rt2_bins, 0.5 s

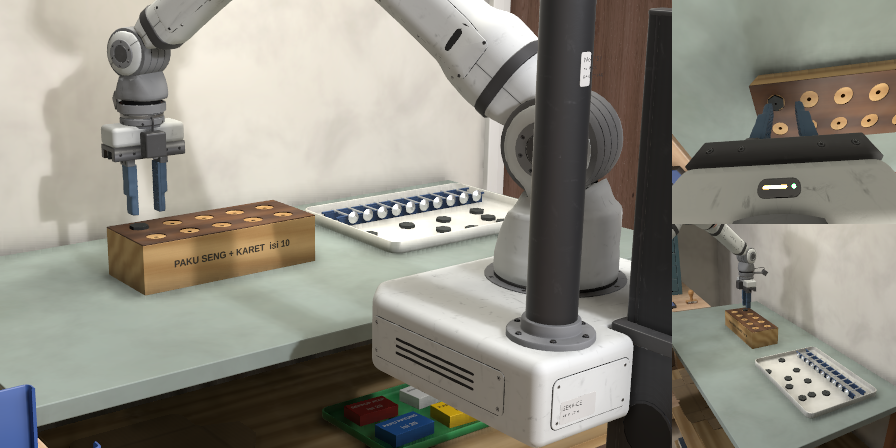R 643 243 107, 0 0 -100, -3 -100 0, 31. Base. Camera -813 948 506, 78 -56 -26, -58 -81 0

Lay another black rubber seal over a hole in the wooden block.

0 122 39 134 127 128 108 183 128 128 128
